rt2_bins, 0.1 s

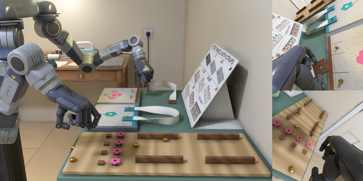R 371 -440 128, 0 0 -100, 100 0 0, 30, tips 16 16 107, 16 78 108, 6 44 74, -10 40 66, -21 39 59. L 527 214 55, 0 0 -100, -41 91 0, 21, tips 17 -22 107, 17 -70 108, 6 -45 63, -10 -43 56, -22 -42 51. Base. Camera 571 -1152 473, -5 95 -30, 100 5 -1

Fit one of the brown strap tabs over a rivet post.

0 128 128 128 128 128 128 175 128 128 128 128 128 128 128 128 128 128 128 128 128 128 128 125 132 128 128 128 114 241 128 128 128 128 128 128 128 128 128 128 128 128 128 128 128 128 128 128
